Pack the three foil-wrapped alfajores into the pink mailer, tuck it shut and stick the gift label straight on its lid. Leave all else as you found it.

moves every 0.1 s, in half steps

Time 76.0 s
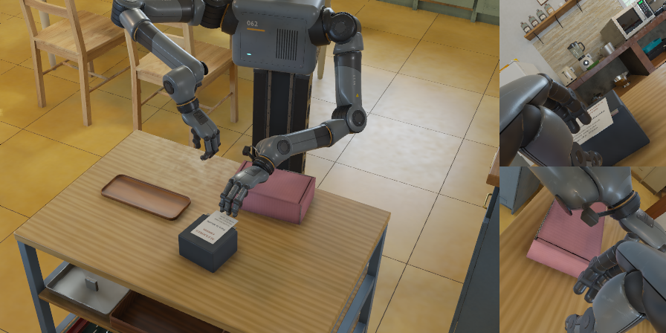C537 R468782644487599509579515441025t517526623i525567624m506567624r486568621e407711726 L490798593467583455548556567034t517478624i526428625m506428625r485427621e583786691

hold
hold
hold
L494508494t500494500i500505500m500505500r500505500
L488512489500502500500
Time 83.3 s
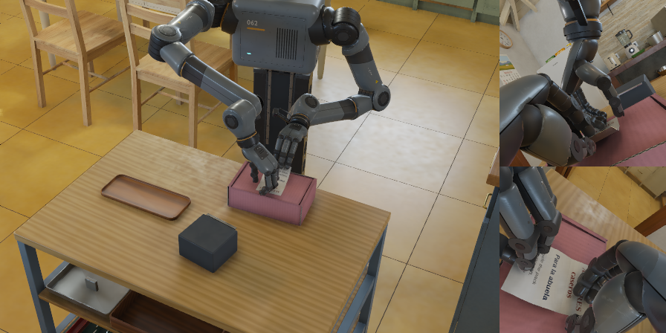C537 R511795621488599508579514441023t517526624i525564624m506566624r486568621e439723694 L525793639473576441519564574000t516463623i524447624m506445624r487449620e612793738

L503502499t500506500i501493500m500494500r499492500
Ri501511502 L508500511t501512500i501489501m500490501r499491500
Ri501511502m500507503 L513496526t501513500i501490501r499490501
Ri501512502 L518492537t500512500r499492501
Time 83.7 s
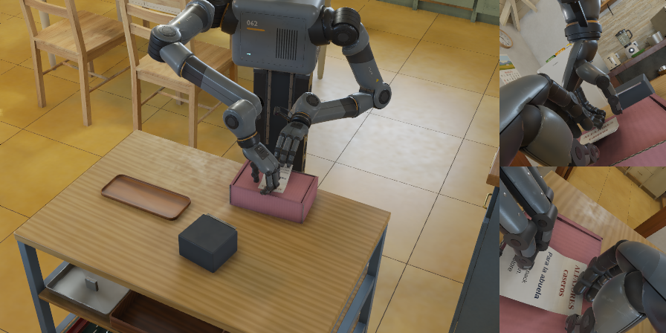C537 R512795620489599508580514441026t517526624i525567625m506568625r486568621e439723694 L526793643473576441519564574020t517472623i525436625m506435625r486438620e613793742

L522494539t500509499
L523496533t499500500r500497501
L528498527t500496500
L556498519r500499500e546460544
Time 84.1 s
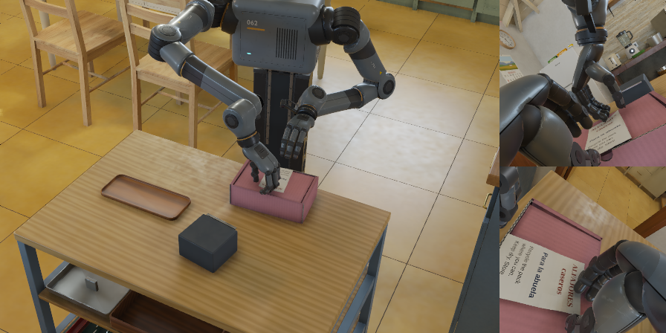C537 R512795621489599508580514441027t517526624i526569625m506569625r486568621e439723694 L533791651473576441519564574024t517475623i525434625m506434625r486434621e617789751

Ri501507501m500503501 L576498512e558446548
Rm500502501 L553498504
L517502498
L500502496
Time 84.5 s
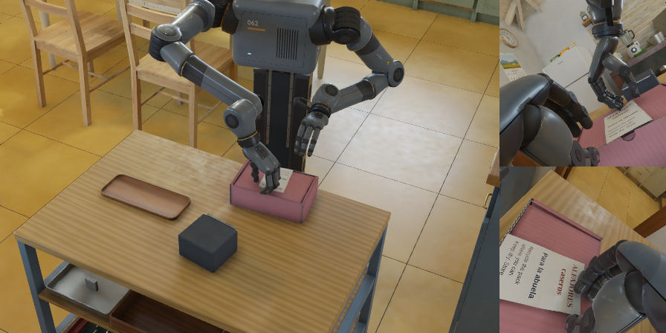C537 R512795621489599508580514441026t517526624i525568625m506569625r486568621e439723694 L542791653473576441519564574022t517473623i525434625m506434625r486434621e625781758

Ri501507502m500502502
hold
Rm500501501
Ri501506501m500501501 L498504495
